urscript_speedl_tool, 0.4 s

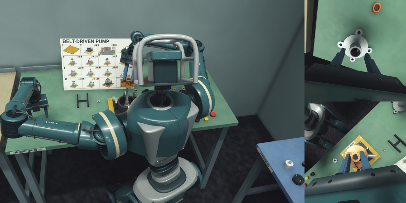R -60 851 1082, -15 87 -47, -95 0 31, 29. L -491 1000 925, 0 100 1, 92 0 40, 59. Base. Camera 1082, 5 68 73, 100 -7 0

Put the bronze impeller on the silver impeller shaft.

speedl(in_tool([-0.018, 0.015, 0.031, 0.00, 0.00, 0.00]), a=5) # right
rq_move(211) # right
speedl(in_tool([0.000, 0.000, 0.000, 0.00, 0.00, 0.00]), a=5) # left
rq_move(119) # left
set_base([0.000, 0.000, 0.000])
